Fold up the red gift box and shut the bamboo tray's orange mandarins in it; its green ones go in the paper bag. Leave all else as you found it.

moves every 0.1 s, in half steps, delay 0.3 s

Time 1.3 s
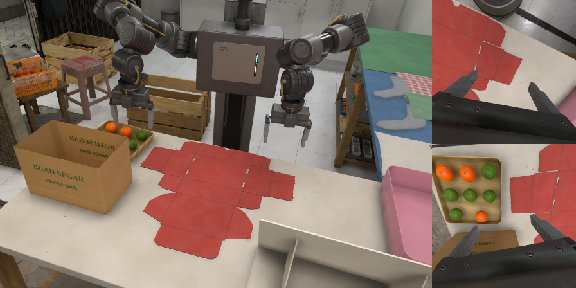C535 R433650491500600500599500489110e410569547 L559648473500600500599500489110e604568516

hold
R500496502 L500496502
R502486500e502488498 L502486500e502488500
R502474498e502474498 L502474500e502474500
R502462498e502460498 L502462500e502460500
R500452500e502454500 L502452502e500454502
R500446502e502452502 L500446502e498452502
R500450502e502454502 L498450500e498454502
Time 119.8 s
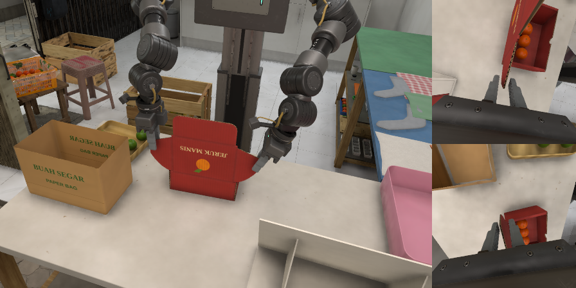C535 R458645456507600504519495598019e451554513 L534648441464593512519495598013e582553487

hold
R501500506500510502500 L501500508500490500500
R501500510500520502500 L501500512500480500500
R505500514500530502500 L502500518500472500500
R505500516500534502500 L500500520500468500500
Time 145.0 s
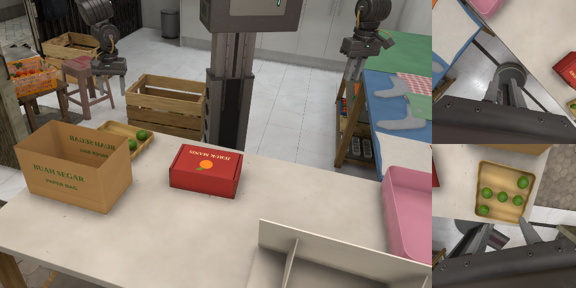C535 R410637520500600500400500491062e374543562 L611602503500600500404500471023e655505536

R499506484500496500500
R501518468500492500500
R501552466500488500500
R500586474500486500500
R498602482500484500500
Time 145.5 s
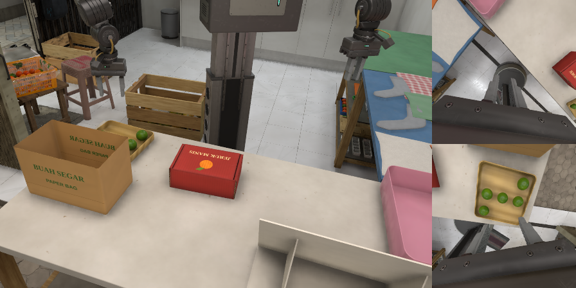C535 R409638517500600500401500488062e374543558 L611602503500600500404500471023e655505536

R497598486500486500500
R499582490498488500500
R501560494498490500500
R500530498
R500510500
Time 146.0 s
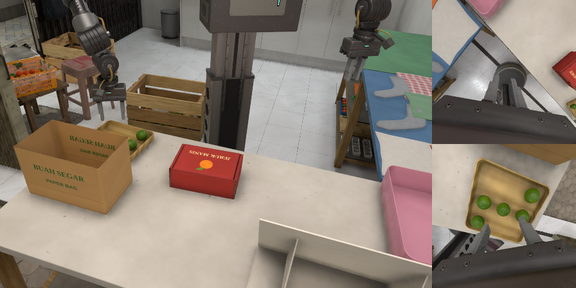C535 R409662511500600500403500476062e378547540 L610602503500600500404500471023e655505536

hold
hold
hold
R500530500
R500560502
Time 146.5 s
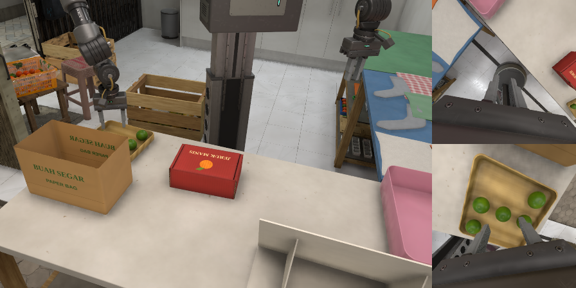C535 R409666511500600500403500474062e379548537 L611602503500600500404500471023e655505536

R500578502e524542450
R500574500
R502556502
R502534500
R500514502
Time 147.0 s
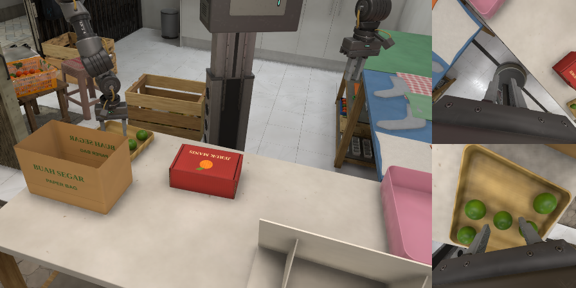C535 R409680512500600500403500474062e383555527 L611602503500600500404500471023e655505536

hold
R500500500
R500500500500500500495
hold
hold
hold
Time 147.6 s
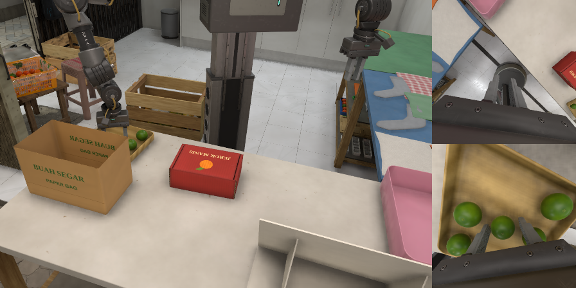C535 R409684512500600500403500474062e385558525 L611602503500600500404500471023e655505536

R500500500500500500495
hold
R500500500500500500495
hold
R500498500500500500495
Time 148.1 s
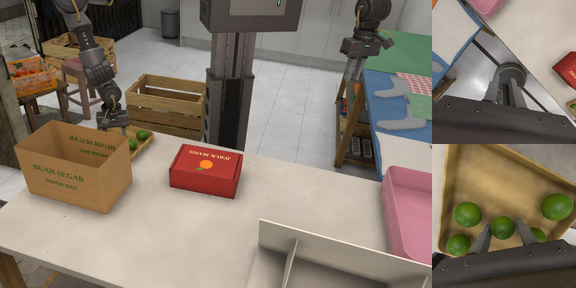C535 R409684512500600500403500474052e385558525 L611602503500600500404500471023e655505536

hold
R502496500500500500495
R502478500
R500456500500500500495
R500432500
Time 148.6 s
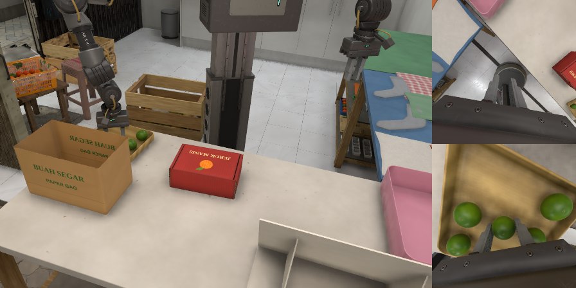C535 R409684511500600500403500474044e385558525 L611602503500600500404500471023e655505536

R500422502
R500448502
R500482500500500500505
hold
hold
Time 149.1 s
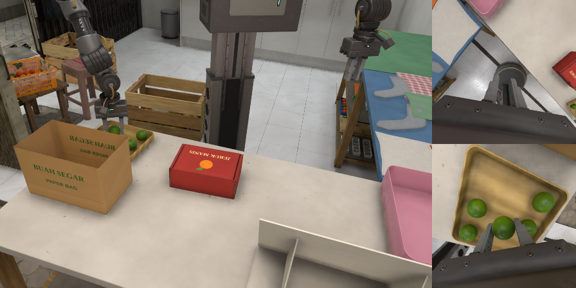C535 R409670512500600500403500474043e380549534 L611602503500600500404500471023e655505536

R500500500
hold
R502498504
hold
hold
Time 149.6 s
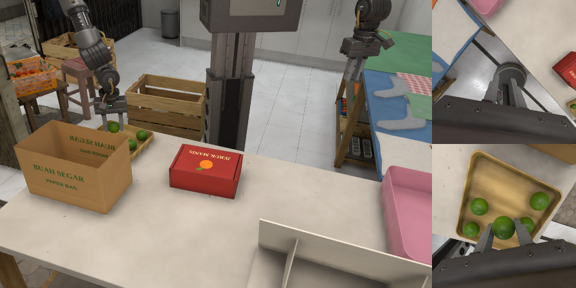C535 R409670511500600500403500474042e380549534 L610602503500600500404500471023e655505536

hold
R497476490500498500500
R494452479500494498500
R490436471499484492500
R491432467497474486500
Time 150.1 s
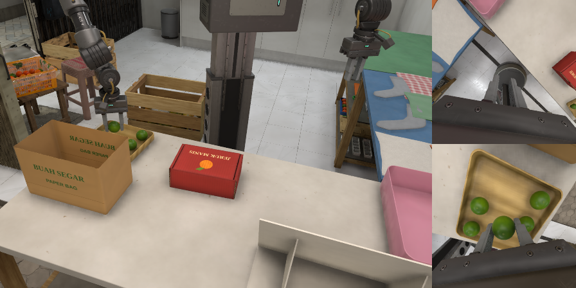C535 R409669512500600500404500474042e379549535 L611602503500600500404500471023e655505536

R487432461496468482500
R486432453494468481500
R483432444494466481500
R481432438493466483500
R480436432491468483500
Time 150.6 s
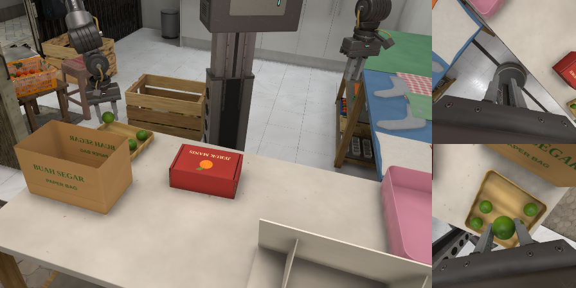C535 R407652503511599498411509455042e376542545 L611602503500600500404500471023e655505536

R480446430489468485500
R478460426489468485500
R477472422489468485500
R471482417487468483500
R469490415485470485500
